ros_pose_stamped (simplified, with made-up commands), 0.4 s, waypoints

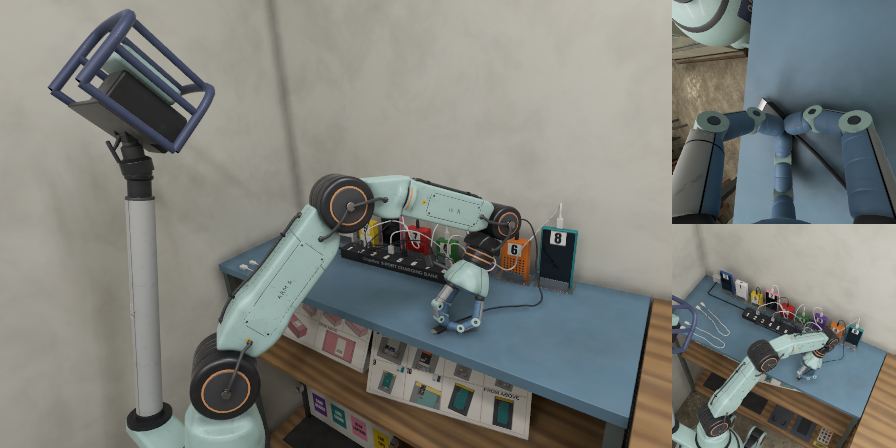R 362 -240 5, -52 22 -83, 76 -31 -56, 2, tips 0 -8 131, 8 4 132, -9 4 132. Base. Camera -294 -567 527, 69 64 -34, 65 -75 -11
pose: {position: {x: 0.3623, y: -0.2404, z: 0.0054}, orientation: {x: -0.794, y: -0.531, z: 0.162, w: 0.247}}
gripper: {position: 0.0023}
thumb: {thumb_x: 0.0000, thumb_y: -0.0081, thumb_z: 0.1310}
index: {index_x: 0.0085, index_y: 0.0040, index_z: 0.1321}
middle: {middle_x: -0.0091, middle_y: 0.0039, middle_z: 0.1320}
base: {forward: 0.0000, left: 0.0000, turn_left: 0.000}

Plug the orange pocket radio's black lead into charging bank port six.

pose: {position: {x: 0.3446, y: -0.2299, z: 0.0479}, orientation: {x: -0.795, y: -0.532, z: 0.159, w: 0.244}}
gripper: {position: 0.0000}
thumb: {thumb_x: 0.0000, thumb_y: -0.0068, thumb_z: 0.1309}
index: {index_x: 0.0051, index_y: 0.0026, index_z: 0.1298}
middle: {middle_x: -0.0060, middle_y: 0.0032, middle_z: 0.1301}
base: {forward: 0.0001, left: 0.0000, turn_left: 0.000}
